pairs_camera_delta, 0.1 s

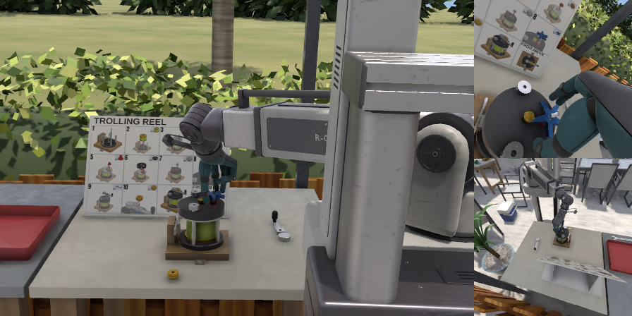R -59 86 1335, -2 96 28, 37 -25 89, 65, tips 15 8 122, 23 87 123, 6 87 123, -9 31 78, -18 32 70. Base. Camera 621, 3 -96 -29

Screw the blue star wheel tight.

position x=+0 y=+0 z=-1 rotation rx=+1.1 ry=-24.5 rz=-7.1 grip=-1 thumb thumb_x=+0 thumb_y=+0 thumb_z=+0 middle middle_x=+0 middle_y=+0 middle_z=+0 ring ring_x=+0 ring_y=+0 ring_z=+0 little little_x=+0 little_y=+0 little_z=+0 | base forward=+0 left=+0 turn_left=+0.0
